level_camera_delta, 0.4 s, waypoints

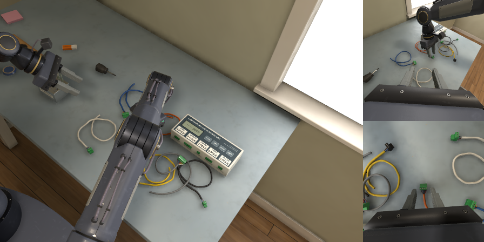R -53 941 638, -23 93 -30, -79 0 61, 36. L -264 752 690, 77 64 3, 3 0 -100, 46. Camera 969, 8 79 60, 100 -9 0

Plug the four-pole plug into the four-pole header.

R499511498500500500500 L500500500
